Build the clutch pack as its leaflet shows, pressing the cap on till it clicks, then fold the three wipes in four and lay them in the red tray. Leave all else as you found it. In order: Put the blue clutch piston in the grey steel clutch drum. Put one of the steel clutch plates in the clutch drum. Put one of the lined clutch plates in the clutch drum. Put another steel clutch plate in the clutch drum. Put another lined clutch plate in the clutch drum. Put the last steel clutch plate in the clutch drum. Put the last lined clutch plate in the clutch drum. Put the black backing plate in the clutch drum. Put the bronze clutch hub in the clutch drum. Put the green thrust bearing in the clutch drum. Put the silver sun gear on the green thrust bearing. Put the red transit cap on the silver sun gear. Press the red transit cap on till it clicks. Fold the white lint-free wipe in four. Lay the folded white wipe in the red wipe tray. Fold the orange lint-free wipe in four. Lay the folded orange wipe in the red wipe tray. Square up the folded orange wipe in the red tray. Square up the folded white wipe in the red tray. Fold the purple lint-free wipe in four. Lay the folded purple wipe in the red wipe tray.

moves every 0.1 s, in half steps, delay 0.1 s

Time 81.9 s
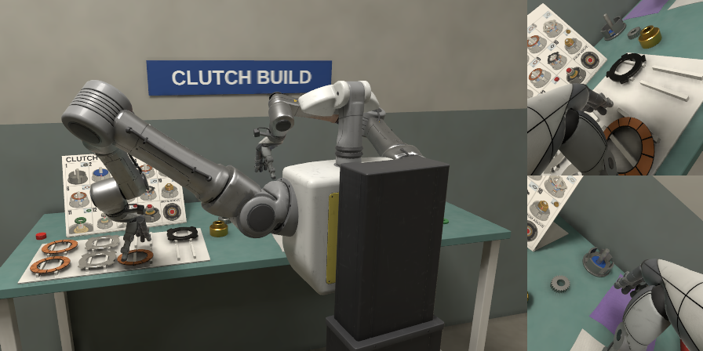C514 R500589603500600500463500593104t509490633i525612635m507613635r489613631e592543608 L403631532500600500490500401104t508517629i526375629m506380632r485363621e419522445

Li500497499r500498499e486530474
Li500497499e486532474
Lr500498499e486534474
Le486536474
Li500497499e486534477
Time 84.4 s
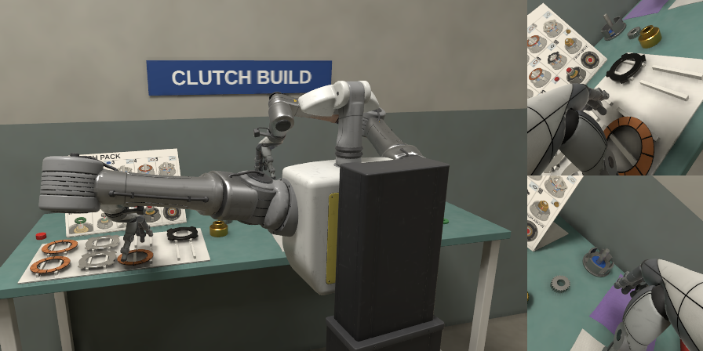C514 R500589603500600500463500593104t509490633i525612635m507613635r489613631e592543608 L403631532500600500490500401104t508517629i528359619m506380632r485359619e413551425

hold
Li500498498
L504500499i500497498
L504502499i500497498
L501506499
L501510499i500499499
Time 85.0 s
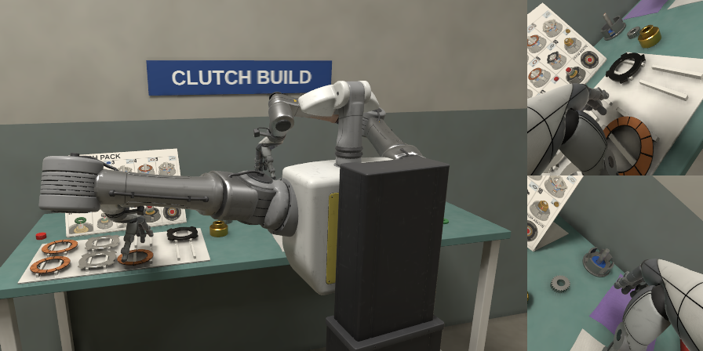C514 R500589603500600500463500593104t509490633i525612635m507613635r489613631e592543608 L403631532500600500490500401104t508517629i527359619m506380632r485359619e413551425

L504516499
L504518499
L501516499
L501514499
L503508497
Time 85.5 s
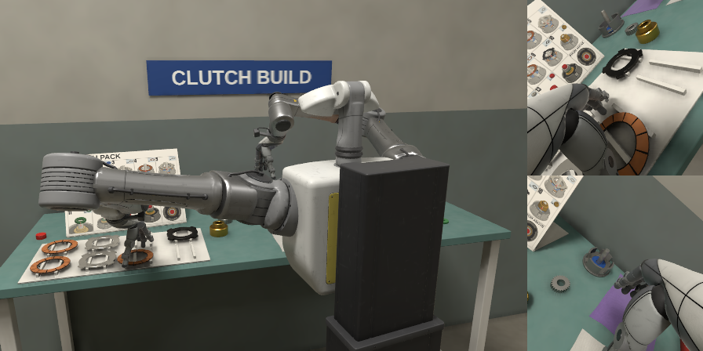C514 R500589603500600500463500593104t509490633i525612635m507613635r489613631e592543608 L403636532500600500490500401104t508517629i527360620m506380632r485359619e412550428

L504504499
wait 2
L501498499
hold
Lt499506498m500504502
Lt500499501m500507501
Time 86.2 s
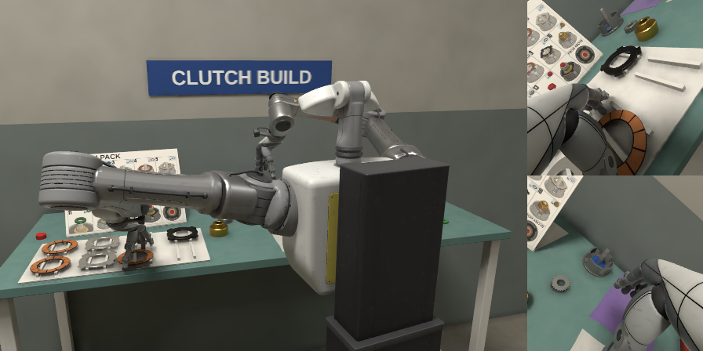C514 R500589603500600500463500593104t509490633i525612635m507613635r489613631e592543608 L403637532500600500490500401104t508517629i527360620m506380632r485359619e412550428

Lt501492503m500507501
Lt500498501m500507501
Lt501495502m500507501
Lm501507501
Lm501507500
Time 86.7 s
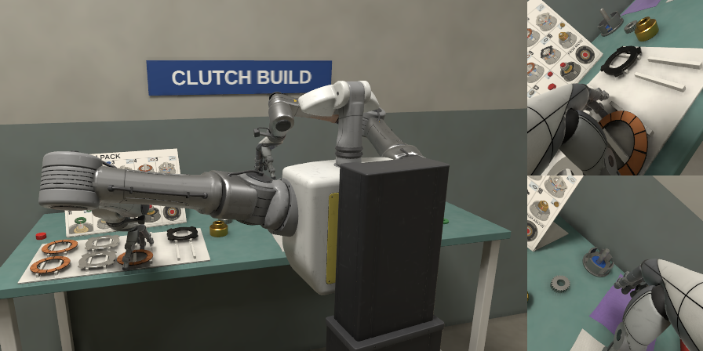C514 R500589603500600500463500593104t509490633i525612635m507613635r489613631e592543608 L403637532500600500490500401104t508514631i527360619m506391634r485359619e412550428

Lt500497501m501507500
Lm500507500
Lm499506500
Lt500500499
Lt500502499
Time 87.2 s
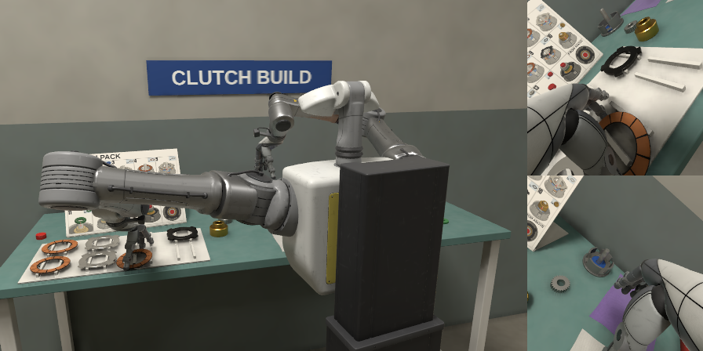C514 R500589603500600500463500593104t509490633i525612635m507613635r489613631e592543608 L403637532500600500490500401104t509511632i527359619m507399633r485359619e412550428

Lm500503500
Li500498498m500503500
Lm500503500
Lt500501500m499503500
Li500498498
Lm500503500
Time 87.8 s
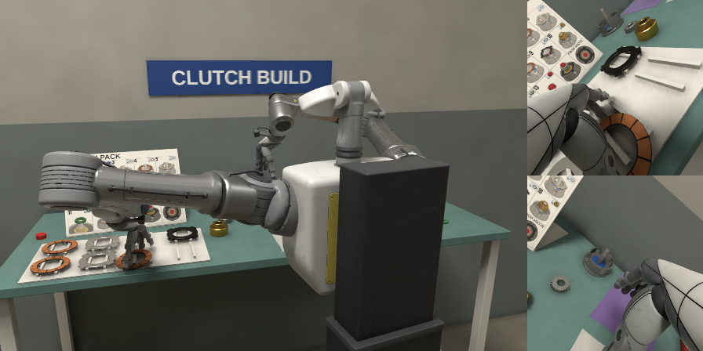C514 R500589603500600500463500593104t509490633i525612635m507613635r489613631e592543608 L403637532500600500490500401104t508514631i527361621m506403633r485359619e412550428

Lm500503500
Li500497498m500493500
Lm499493500
Lm498493500
Li501498498m498493500
Lt500501500m499493500
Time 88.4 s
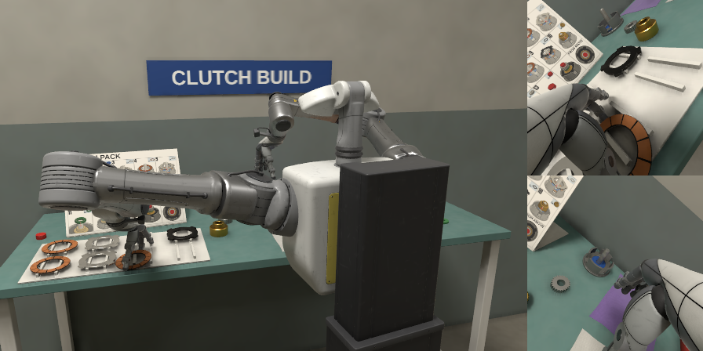C514 R500589603500600500463500593104t509490633i525612635m507613635r489613631e592543608 L403637532500600500490500401104t508514631i527359619m504396633r485359619e412550428

Lt500501499i501498498m501493499
Lt500501499i500497498m502493499
Li500497498m501493499
Lm500493499
Li500499499m500493499
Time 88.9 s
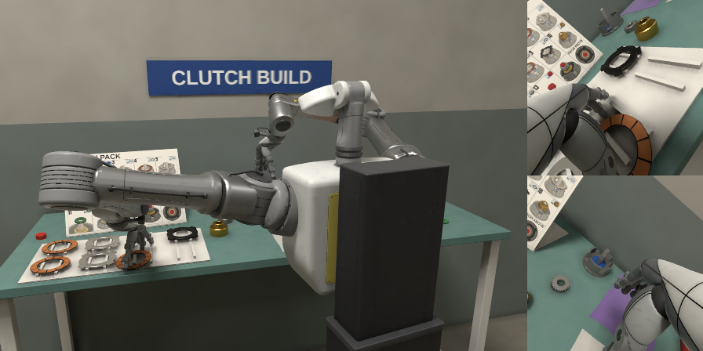C514 R500589603500600500463500593104t509490633i525612635m507613635r489613631e592543608 L403637532500600500490500401104t508515630i527359619m505384632r485359619e412550428

hold
Li500498498
Lm501498500
L503494500
L503490500m500498500
L503482497
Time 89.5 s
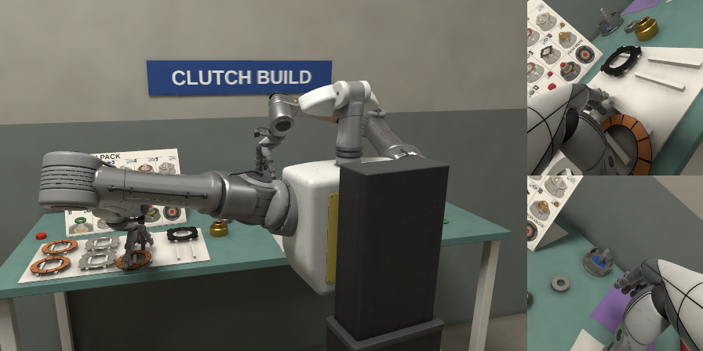C514 R500589603500600500463500593104t509490633i525612635m507613635r489613631e592543608 L403637532500600500490500401104t508516630i527360620m506378632r485359619e412550428

L503470497m500498500
L500458500
L490448504500498500500e503508492
L472450508497496500500m500498500
L449468513497492500500
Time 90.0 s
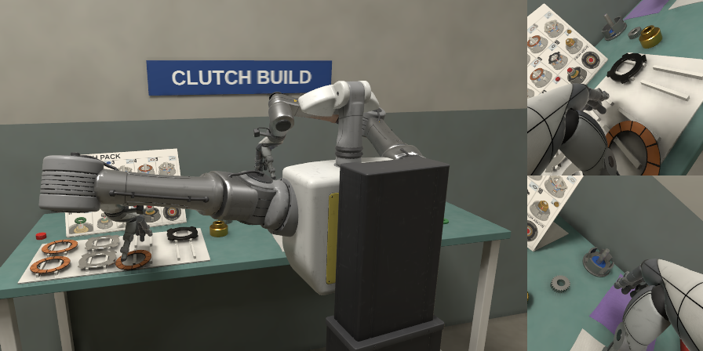C514 R500589603500600500463500593104t509490633i525612635m507613635r489613631e592543608 L401627532500600500491500400104t508516630i527360620m506376632r485359619e413551425

L435486518497490500500
L429492521497490500500m500498500
L427494520499488501500
L427496517499488501500
L427496517499488501500m500498500
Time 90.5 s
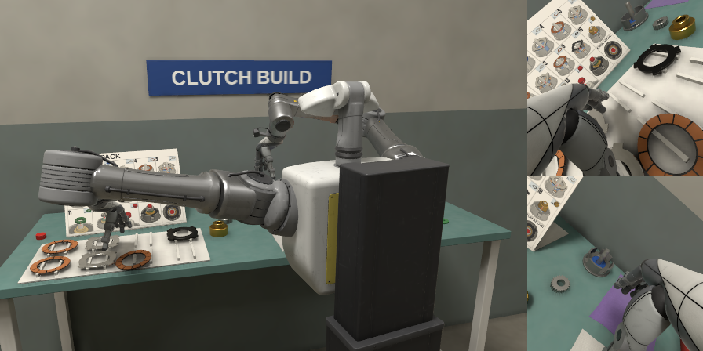C514 R500589603500600500463500593104t509490633i525612635m507613635r489613631e592543608 L383624537501600497500497400104t508516630i527360620m506373632r485359619e409548435

L429494518499488501500
L427494520499488501500
L427496520499490501500m500498500
L427496520497490503500
L429496518497488503500m500498500
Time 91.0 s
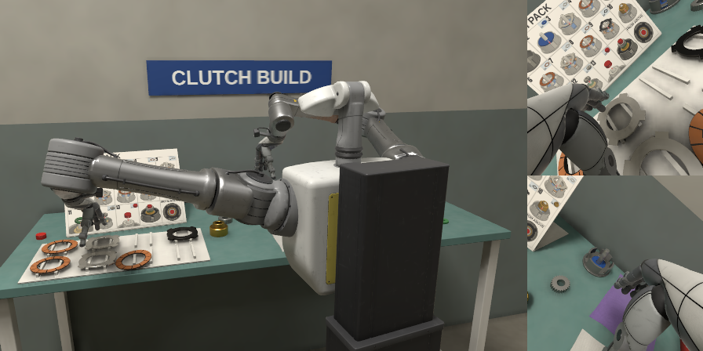C514 R500589603500600500463500593104t509490633i525612635m507613635r489613631e592543608 L364624542502600496509496400104t508516630i527360620m506371632r485359619e405546446

L429496518499488501500m500498500e487490570
L429496518499488501500
L430494520498490504500
L436504517497490503500
L452512513499492501500
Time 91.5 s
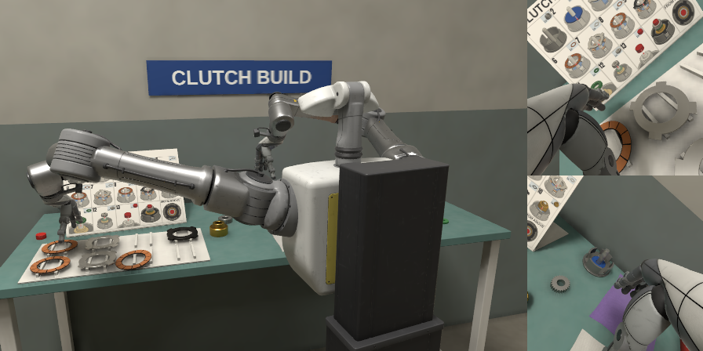C514 R500589603500600500463500593104t509490633i525612635m507613635r489613631e592543608 L345624547502600494519494402104t508516630i527360620m506368632r485359619e402545463

L473524506
L492526500500498503500
L500520497
L504510499
L504502499
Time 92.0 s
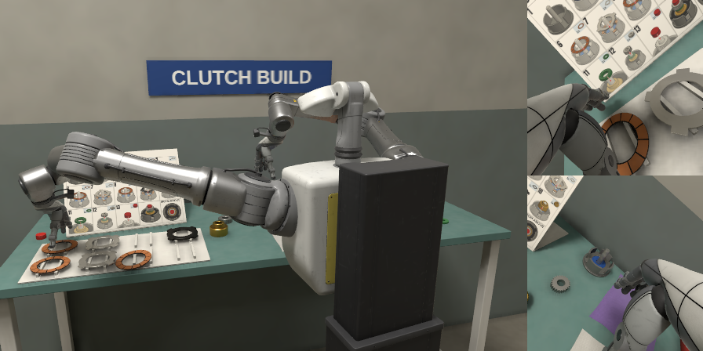C514 R500589603500600500463500593104t509490633i525612635m507613635r489613631e592543608 L337629549502600494523493403104t508516630i527360620m506368632r485359619e400548471

hold
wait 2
Lt499506498
Lt500500501
Lt500499501
Lt500499501
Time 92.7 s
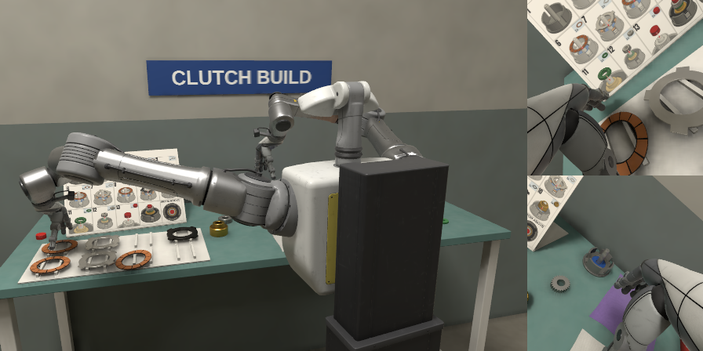C514 R500589603500600500463500593104t509490633i525612635m507613635r489613631e592543608 L337630549502600494523493403104t508518630i527360620m506368632r485359619e400548471

Lt500502499
hold
Lt500503499
Lt500500501
Lt500500501
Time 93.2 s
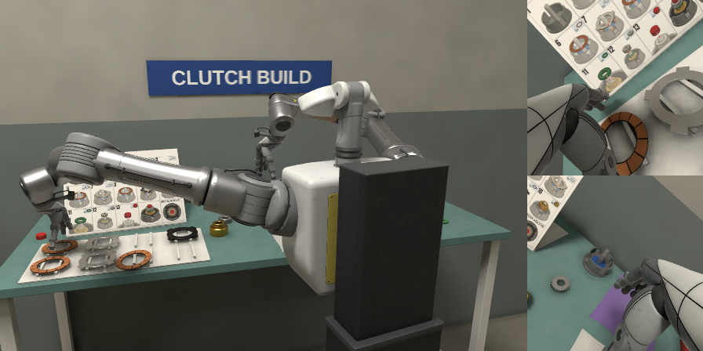C514 R500589603500600500463500593104t509490633i525612635m507613635r489613631e592543608 L337630549502600494523493403104t508520629i527360620m506368632r485359619e400548471

Lt500501500
hold
Lt500502499
Lt502487503m500507502
Lt501490503
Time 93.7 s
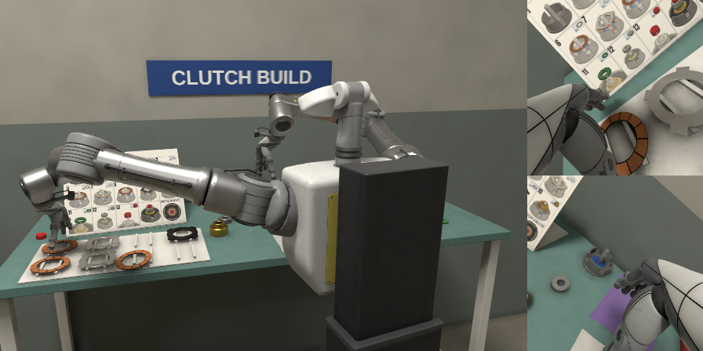C514 R500589603500600500463500593104t509490633i525612635m507613635r489613631e592543608 L337630549502600494523493403104t507520629i527360620m506368632r485359619e400548471

Lt501496502m500506502
Lt500503499
Lt500502499
Lt500498500
Lt500501500
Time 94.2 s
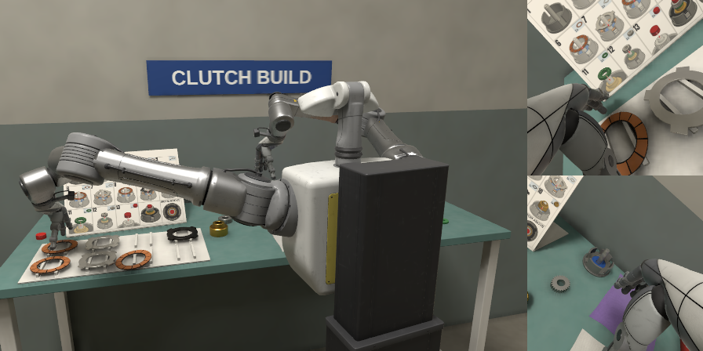C514 R500589603500600500463500593104t509490633i525612635m507613635r489613631e592543608 L337630549502600494523493403104t509512632i527360620m506375634r485359619e400548471

Lt500502500
hold
Lt500499500
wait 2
Lt500501500
Lt500499500i500498498
L503498500
L503502500t500498501
L501506501503500500500t500500501
L501508504504500502500i501496497
L500514506504500502500t501496501
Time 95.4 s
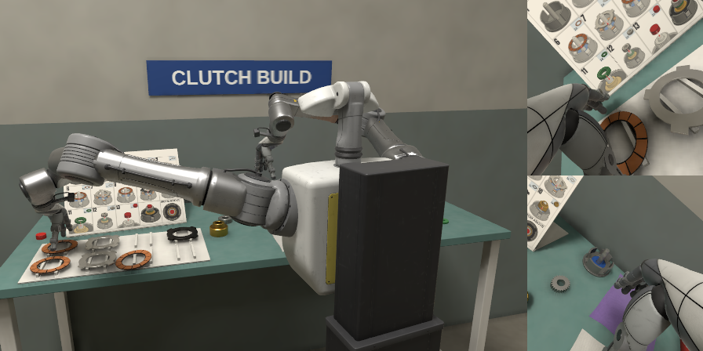C514 R500589603500600500463500593104t509490633i525612635m507613635r489613631e592543608 L337632550502600495523495403104t508512632i527361620m506375634r485359619e400549472

L500518506504500502500t501495501
L500516506504500502500i499500500
L501512504504500502500t500501500i500501501
L503506503t500503499i500501501
L503502500
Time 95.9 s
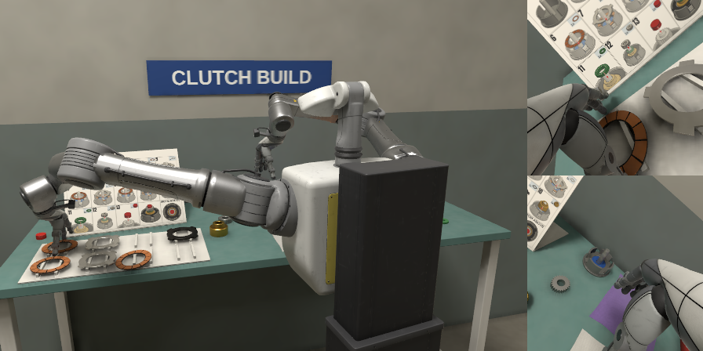C514 R500589603500600500463500593104t509490633i525612635m507613635r489613631e592543608 L336636552501600498523498403104t509509633i527358619m506375634r485359619e399552473

Lt500500499
Lt500501500
Lt500502500
hold
Lt499508497
Lt500499501
Lt501495501
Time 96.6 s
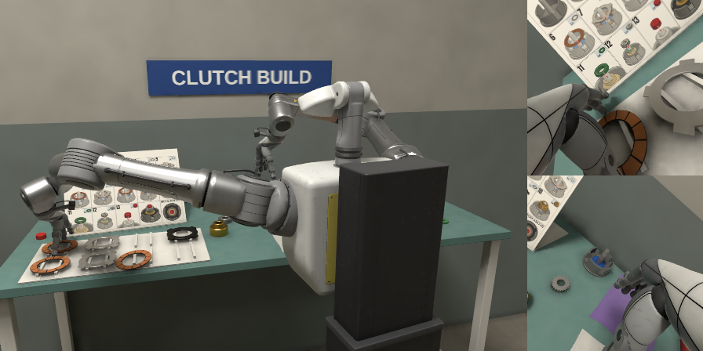C514 R500589603500600500463500593104t509490633i525612635m507613635r489613631e592543608 L336637552501600498523498403104t508515631i528359619m506375634r485359619e399552473

Lt502484504
Lt504474505
Lt503477504
Lt504477503
Lt504477501m500503500
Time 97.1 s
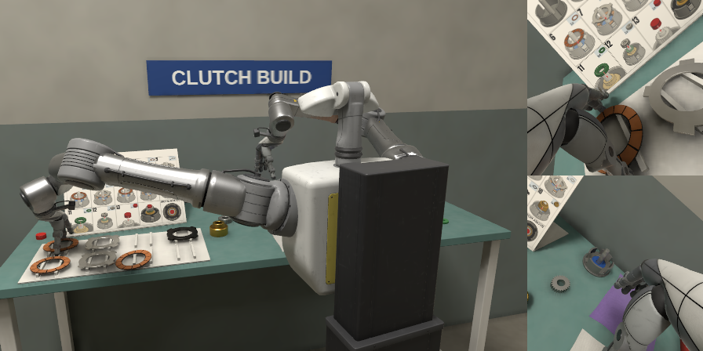C514 R500589603500600500463500593104t509490633i525612635m507613635r489613631e592543608 L336637552501600498523498403104t512489637i528359619m506372633r485359619e399552473

Lt504477500m501507501
Lt504477500m501512504
Lm501512504
Lt503481500
Lm501514505
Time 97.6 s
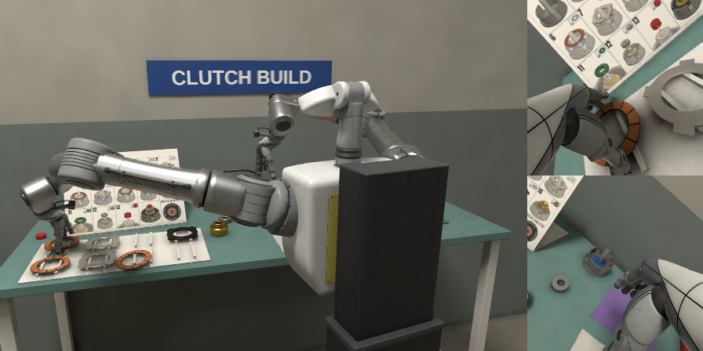C514 R500589603500600500463500593104t509490633i525612635m507613635r489613631e592543608 L336636552501600498523498403104t513482638i528359619m506365630r485359619e399552473

L503500500
L503498500
L503496500
L503492500
L504486499
L504482499
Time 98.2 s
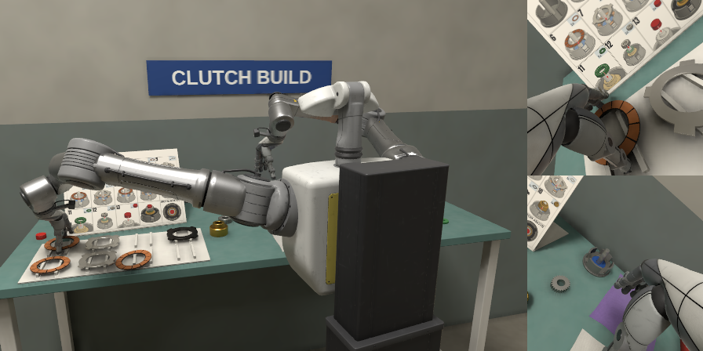C514 R500589603500600500463500593104t509490633i525612635m507613635r489613631e592543608 L336636552501600498523498403103t513481638i528359619m507364630r485359619e399552473

L504478499e501492507
L504476499e503490509
L504474499
L503478497
L503482497
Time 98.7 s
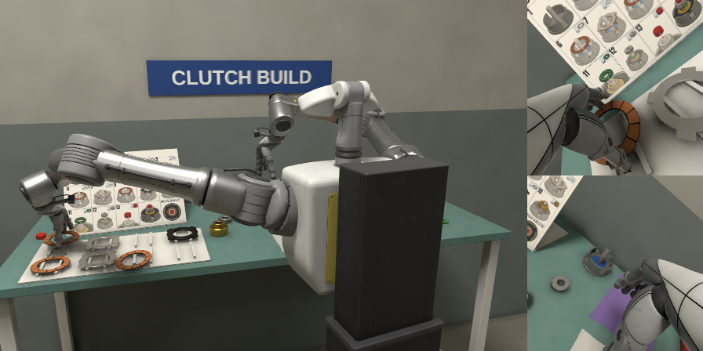C514 R500589603500600500463500593104t509490633i525612635m507613635r489613631e592543608 L336631552501600498523498403103t513481638i528359619m507364629r485359619e400549473

L503488500
L503490500
hold
hold
hold
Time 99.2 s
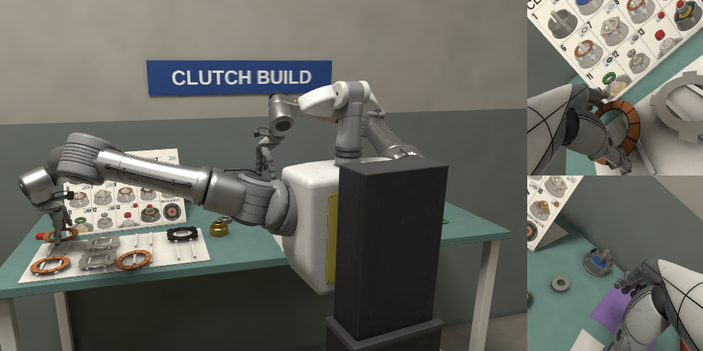C514 R500589603500600500463500593104t509490633i525612635m507613635r489613631e592543608 L336629552501600498523498403103t513481638i528359619m507364629r485359619e400549472

Li500496496r498492494
hold
L504496499r498493495
Li501496496
L504496499
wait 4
L507490499
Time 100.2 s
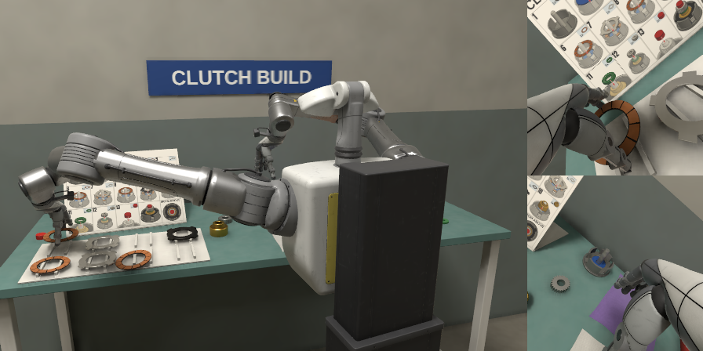C514 R500589603500600500463500593104t509490633i525612635m507613635r489613631e592543608 L336629552501600498523498403104t513481638i528358618m507364629r483350613e400549472

L513484499
L520474500
L527464499
L540454501501502501500
L555452503501506501500
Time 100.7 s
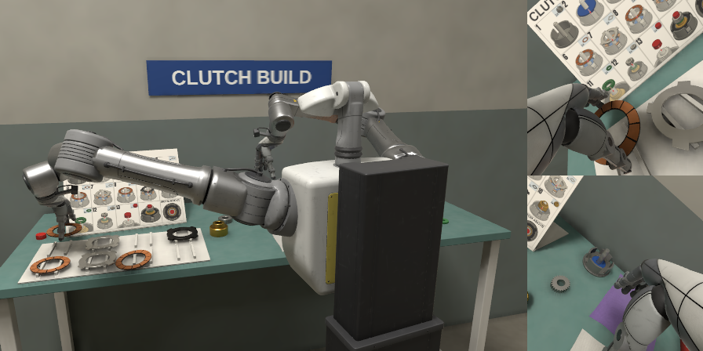C514 R500589603500600500463500593104t509490633i525612635m507613635r489613631e592543608 L341622552500600498522498403104t513480638i528358618m507364630r483351613e401545466

L572460503501512499500
L583472503501516499500
L588480505501520499500
L590484508501522499500
L592486512501520499500
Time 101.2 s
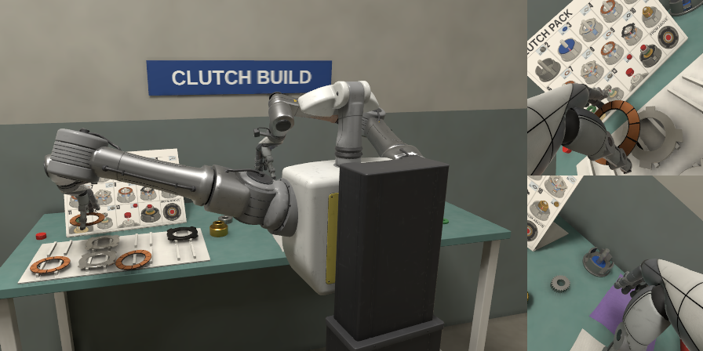C514 R500589603500600500463500593104t509490633i525612635m507613635r489613631e592543608 L362616554500600500507500400104t513480638i528357618m507364629r483351613e404543454

L590486516501520499500e504492493
L587488522500520500500
L586488526500520500500
L586492529501520499500
L586492532500518497500
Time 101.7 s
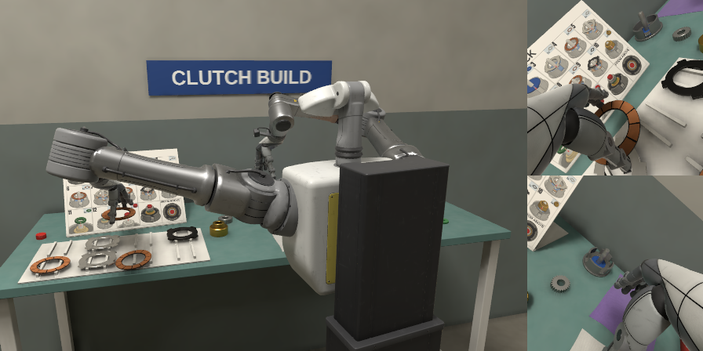C514 R500589603500600500463500593104t509490633i525612635m507613635r489613631e592543608 L385613560499600500490500401104t513480638i528357618m507364629r483351613e404542453

L585492534500518497500
L585492537501518499500
L583494537500518500500e499482542
L581492539500518500500e500478550
L577492543500516500500
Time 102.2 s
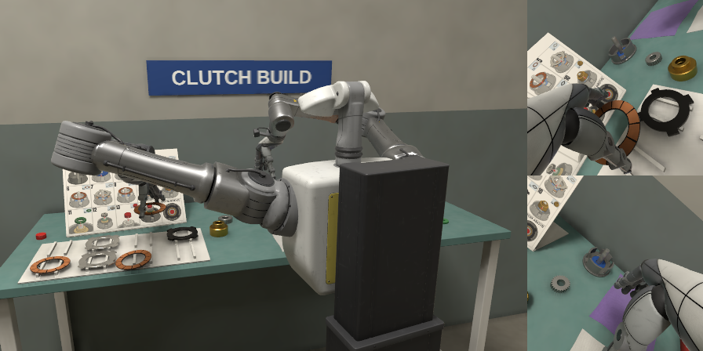C514 R500589603500600500463500593104t509490633i525612635m507613635r489613631e592543608 L406612570500600500473500404104t513480638i528357618m507364629r483351613e404539462

L575494547500516500500
L574496551499516499500
L568496551499516499500
L542496532
L518496510
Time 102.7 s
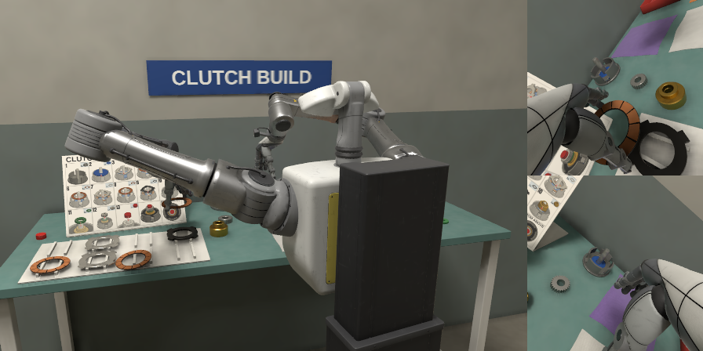C514 R500589603500600500463500593104t509490633i525612635m507613635r489613631e592543608 L423612583500600498461498408104t513480638i528357618m507364629r483351613e405535477

Le503494509
L502496496
hold
L507498504500502500500
L528498526499506501500
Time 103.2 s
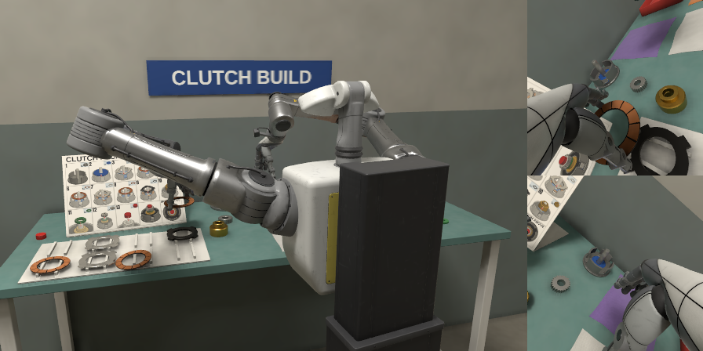C514 R500589603500600500463500593104t509490633i525612635m507613635r489613631e592543608 L423611583500600499461499408104t513480638i528357618m507364629r483351613e405534477

L550496549499512501500
L559496565499514501500
L559498568499512501500e522492592
L556496571499512501500e526494594
L554494571499512501500e528500593
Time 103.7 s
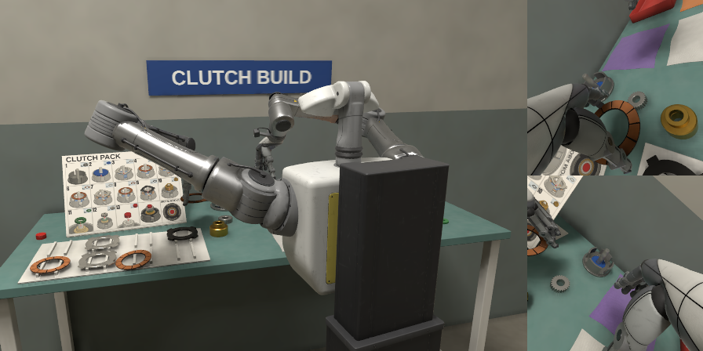C514 R500589603500600500463500593104t509490633i525612635m507613635r489613631e592543608 L437611600499600496450496413104t513480638i528357618m507364629r483351613e410532498

L549496572499510501500
L544496575499508501500
L539496579500506500500
L533496581500504500500
L529494583501504501500e542524584
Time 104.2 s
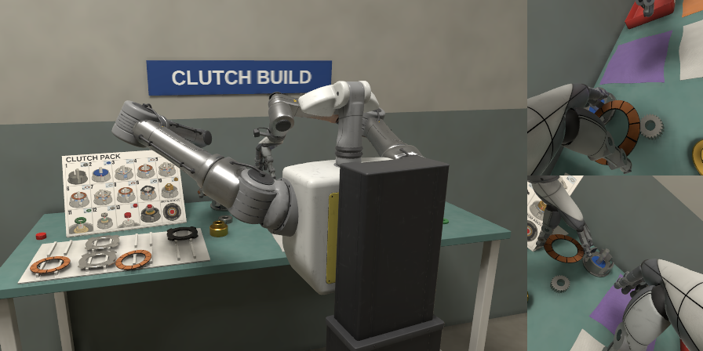C514 R500589603500600500463500593104t509490633i525612635m507613635r489613631e592543608 L448611620498600494444494417104t513480638i528357618m507364629r483351613e418536520

L525494584e546526583
L522494584e549532580
L516494584e553536579
L516494584
L516494587
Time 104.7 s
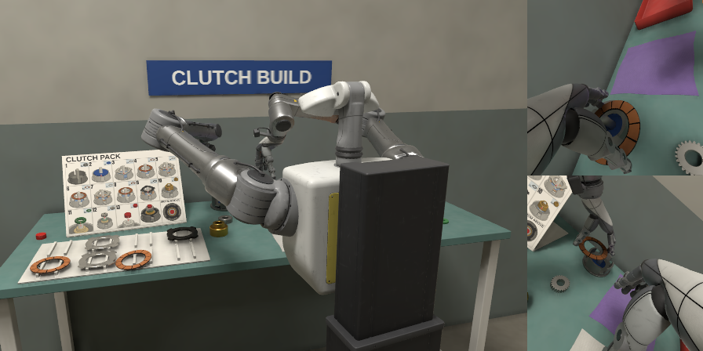C514 R500589603500600500463500593104t509490633i525612635m507613635r489613631e592543607 L453610641498600493443493418104t513480638i528357618m507364629r483351613e428541537

L515504582
L514516572
L510540543
L504558513
L497556500e510538513
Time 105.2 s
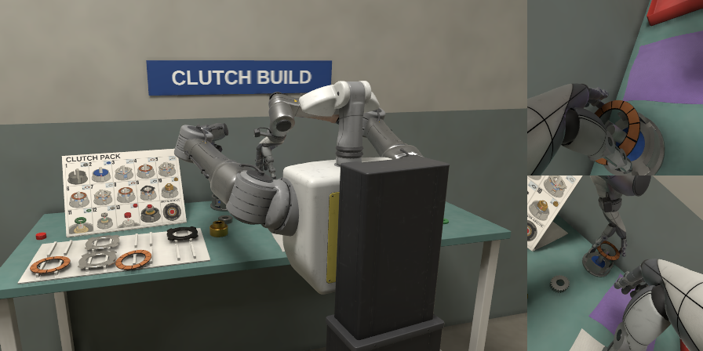C514 R500589603500600500463500593104t509490633i525612635m507613635r489613631e592543608 L456618659498600493443493418104t513480638i528357618m507364629r483351613e446557556

L499544496e508528509
L502526496e508520509
L502512496
L502504496
L502504496
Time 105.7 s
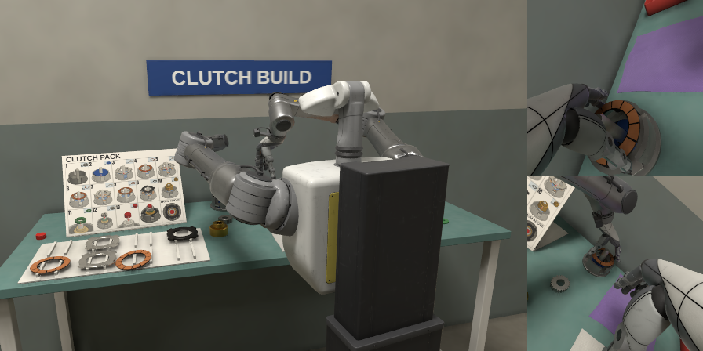C514 R500589603500600500463500593104t509490633i525612635m507613635r489613631e592543607 L456626659497600494443494418104t513480638i528357618m507364629r483351613e446560556

hold
hold
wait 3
L500496494
hold
L502496493
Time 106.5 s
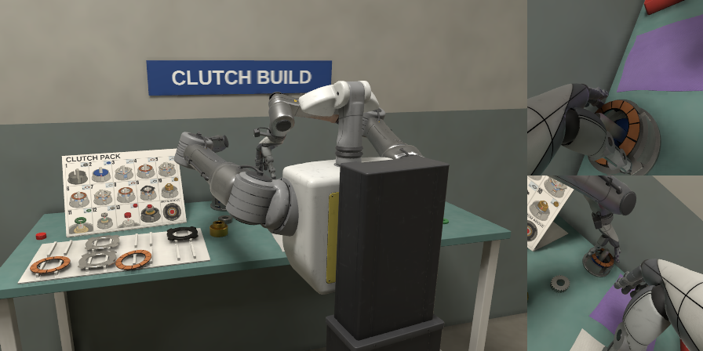C514 R500589603500600500463500593104t509490633i525612635m507613635r489613631e592543608 L456626659497600494443494418104t513480638i528357617m507364629r483351613e445560556

hold
hold
hold
L502500496
L503502494
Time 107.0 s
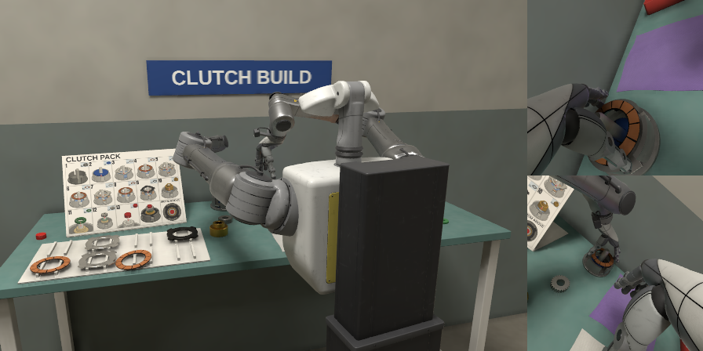C514 R500589603500600500463500593104t509490633i525612635m507613635r489613631e592543608 L456626659497600494443494418104t513480638i528357617m507364629r483351613e445560556

L503502494
L502502496
L502504496
L503504497
L503504497
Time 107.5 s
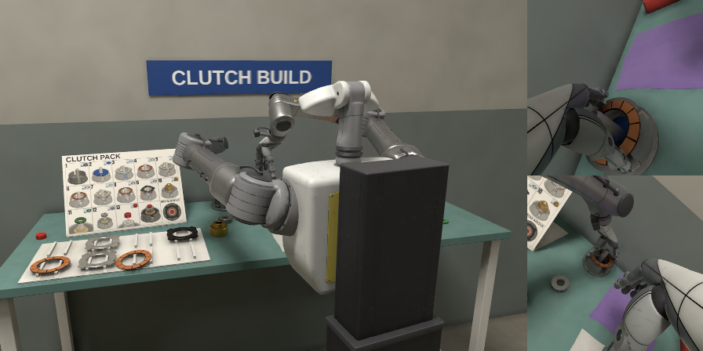C514 R500589603500600500463500593104t509490633i525612635m507613635r489613631e592543608 L456628659497600494443494418104t513480638i528357617m507364629r483351613e445561556

L502504496
L502504496
hold
hold
L503498494
hold
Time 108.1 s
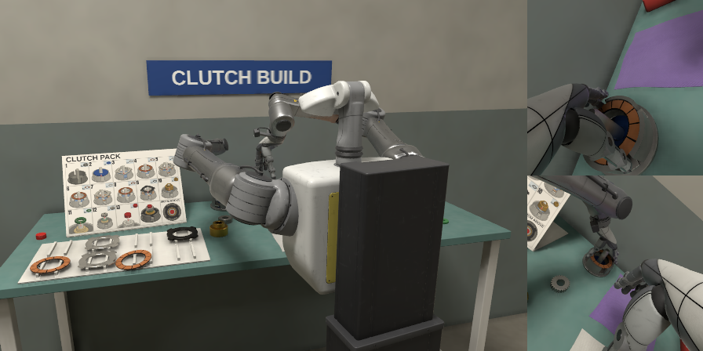C514 R500589603500600500463500593104t509490633i525612635m507613635r489613631e592543608 L456629659497600494443494418104t513480638i528357617m507364629r483351613e445562556

hold
Lt502487500m500512504
Lt501496500i500499499m500504502
Lt500501500m500499500
Lr500499499
